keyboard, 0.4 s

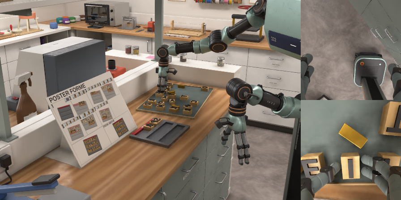R 77 732 2080, 0 100 0, -32 0 -95, 36, tips 0 -27 145, 12 26 147, -12 26 147. L 303 653 1189, 0 100 0, -29 0 96, 126, tips 0 75 145, 12 -74 147, -12 -74 147. Base. Camera 760, 0 36 93, 100 0 0

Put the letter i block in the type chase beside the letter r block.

R> x11 thumb 0 5 0 index 0 -5 0 middle 0 -4 0
